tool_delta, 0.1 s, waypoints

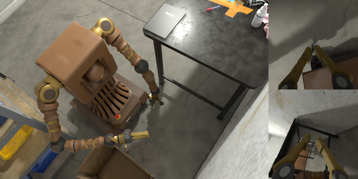R -134 1156 237, 99 3 13, -2 100 -8, 18. L -128 1618 585, -19 97 -13, -45 -21 -87, 8. Camera 1681, -16 90 41, 99 17 0

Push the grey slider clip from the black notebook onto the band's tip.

R500499500501499499500 L501488497501500500492
